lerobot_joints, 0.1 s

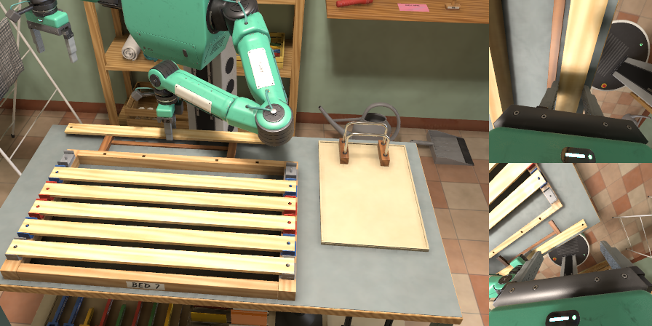R joints 115 36 -89 110 -66 98 -104, 487 -121 321, 0 0 -100, 0 -100 0, 110. L joints 65 41 -85 140 -111 97 29, 337 127 30, 0 0 -100, -92 -38 0, 44. Torso joints 593. Base. Camera 1377 935 1012, -67 -35 -65, -46 89 0
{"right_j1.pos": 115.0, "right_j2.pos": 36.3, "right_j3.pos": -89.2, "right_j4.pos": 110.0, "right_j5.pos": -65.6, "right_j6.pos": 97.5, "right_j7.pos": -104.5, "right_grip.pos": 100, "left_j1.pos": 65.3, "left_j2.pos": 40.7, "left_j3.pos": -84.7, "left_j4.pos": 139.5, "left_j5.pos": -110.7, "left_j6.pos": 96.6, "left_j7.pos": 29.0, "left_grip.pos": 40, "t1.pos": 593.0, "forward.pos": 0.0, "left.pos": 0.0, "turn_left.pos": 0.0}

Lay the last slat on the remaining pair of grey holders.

{"right_j1.pos": 115.0, "right_j2.pos": 36.3, "right_j3.pos": -89.2, "right_j4.pos": 110.0, "right_j5.pos": -65.7, "right_j6.pos": 97.5, "right_j7.pos": -104.5, "right_grip.pos": 100, "left_j1.pos": 66.5, "left_j2.pos": 40.8, "left_j3.pos": -83.4, "left_j4.pos": 140.0, "left_j5.pos": -108.5, "left_j6.pos": 97.3, "left_j7.pos": 29.2, "left_grip.pos": 31, "t1.pos": 593.2, "forward.pos": 0.0, "left.pos": 0.1, "turn_left.pos": 0.0}
